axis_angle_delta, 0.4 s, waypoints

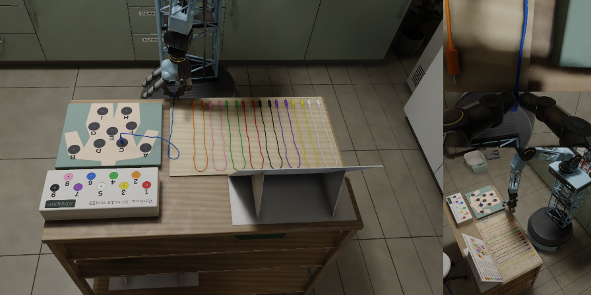R 556 -150 823, -1 -10 -99, -13 -99 10, 3, tips 0 -15 174, 30 114 166, 0 12 177, -30 116 163. Base. Camera 1691 -246 1970, -58 16 -80, 19 98 6

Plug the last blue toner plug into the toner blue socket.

position: 0.1 0.1 0.0; rotation: -0.46 0.84 0.28 0.1; gripper: 3.4; thumb: 0.0 -2.1 0.2; index: 0.0 1.0 -0.8; middle: 0.0 1.1 0.1; ring: 0.0 0.7 -0.5
base: 0.0 0.0 0.0
